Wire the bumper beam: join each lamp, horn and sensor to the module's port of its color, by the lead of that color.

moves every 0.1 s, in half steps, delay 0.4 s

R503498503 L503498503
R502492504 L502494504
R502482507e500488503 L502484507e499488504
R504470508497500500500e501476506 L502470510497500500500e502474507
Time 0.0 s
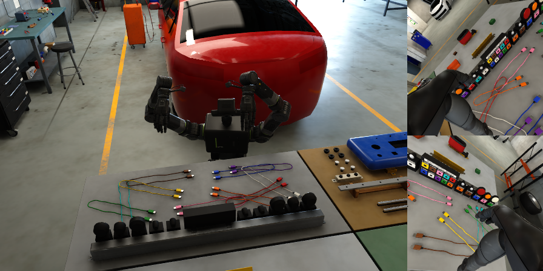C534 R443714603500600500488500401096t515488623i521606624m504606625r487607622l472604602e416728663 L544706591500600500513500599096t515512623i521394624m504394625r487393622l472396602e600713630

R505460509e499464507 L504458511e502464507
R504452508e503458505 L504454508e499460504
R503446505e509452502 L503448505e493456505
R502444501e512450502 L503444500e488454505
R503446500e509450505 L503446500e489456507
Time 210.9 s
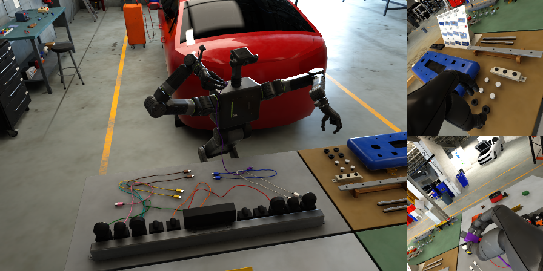C534 R518655593589538474472499404012t515531624i524559626m506558624r490543556l478542551e429693616 L671744626494599487411500545045t515483624i523424625m506423625r490460566l478461560e674703719

R567448426496502489500e555462471
R563448430496500489500e556464476
R559444435496500489500
R546440447
R532434464498502493500
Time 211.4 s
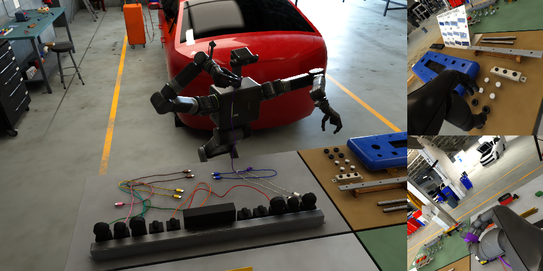C534 R534642576592530473472500404012t515531624i524559626m506558624r490543556l478542551e441683609 L671744625494599487411500545045t515483624i523424625m506423625r490460566l478461560e674703719

R517426480
R506420492
R501420498
R501420498
R501424496
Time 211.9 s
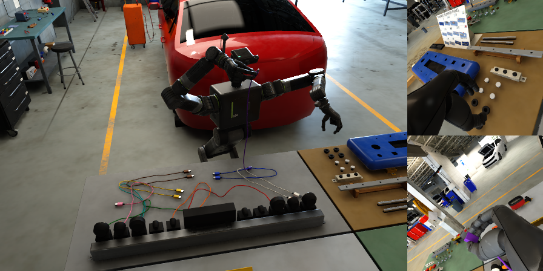C534 R548627560593523472472500404012t515531624i524559626m506558624r490543556l478542551e456674604 L671744625494599487411500545045t515483624i523424625m506423625r490460566l478461560e674703719

R501428496
R500446497
R498464499
R497480497
R496492499
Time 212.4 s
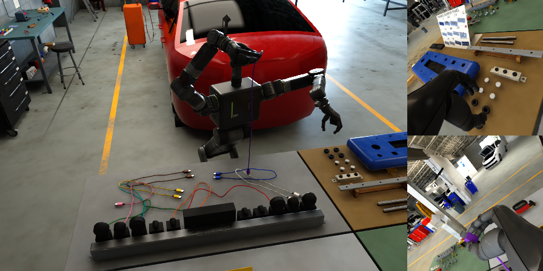C534 R550605559594522472472500404012t515531624i524559626m506558624r490543556l478542551e472660608 L671744625494599487411500545045t515483624i523424625m506423625r490460566l478461560e674703719

hold
hold
hold
hold
hold
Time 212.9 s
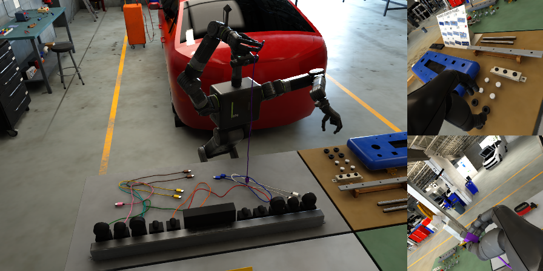C534 R550599558594522472471500404012t515531624i524559626m506558624r490543556l478542551e476658610 L671744625494599487411500545045t515483624i523424625m506423625r490460566l478461560e674703719

R496500502
hold
hold
hold
hold
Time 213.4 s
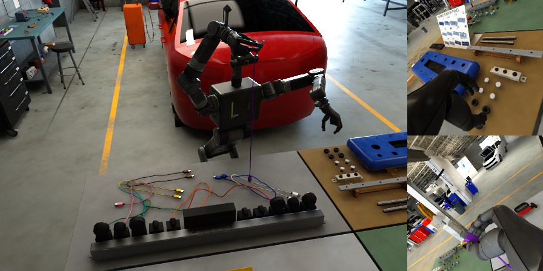C534 R550599558594521472471499404012t515531624i524559626m506558624r490543556l478542551e475658610 L671744625494599487411500545045t515483624i523424625m506423625r490460566l478461560e674703719

hold
hold
hold
hold
hold
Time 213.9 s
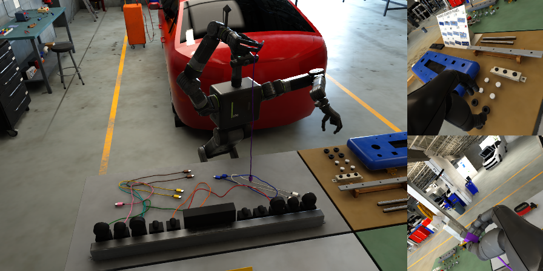C534 R550599558594521472471500404012t515531624i524559626m506558624r490543556l478542551e475658610 L671744625494599487411500545045t515483624i523424625m506423625r490460566l478461560e674703719

hold
hold
hold
hold
hold
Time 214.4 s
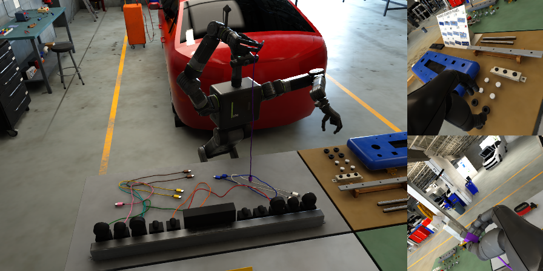C534 R550599558594521472471500404012t515531624i524559626m506558624r490543556l478542551e475658610 L671744625494599487411500545045t515483624i523424625m506423625r490460566l478461560e674703719

hold
hold
hold
hold
hold
